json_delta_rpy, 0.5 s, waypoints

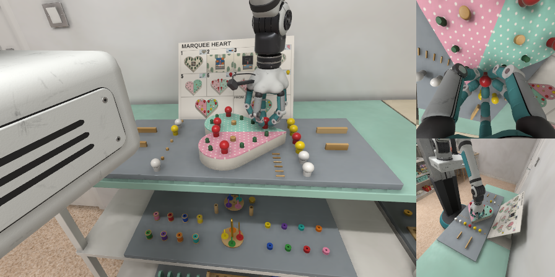R 629 -100 886, 0 0 -100, 98 -21 0, 27, tips 0 -21 145, 19 -7 146, 13 17 145, -13 17 145, -20 -6 145. Base. Camera 58 -228 1179, 75 42 -52, 45 -89 -8

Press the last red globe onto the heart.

{"arm": {"position": {"x": 5.8, "y": -58.0, "z": 29.2}, "rotation": {"roll": -0.2, "pitch": -0.1, "yaw": -15.5}, "grip": 0.18, "thumb": {"thumb_x": 0.0, "thumb_y": -1.0, "thumb_z": 1.0}, "index": {"index_x": 1.7, "index_y": 0.1, "index_z": 0.8}, "middle": {"middle_x": 0.0, "middle_y": 1.0, "middle_z": 1.0}, "ring": {"ring_x": 0.0, "ring_y": 1.0, "ring_z": 1.0}, "little": {"little_x": -1.0, "little_y": -1.0, "little_z": 0.8}}, "base": {"forward": 0.0, "left": 0.1, "turn_left": 0.0}}
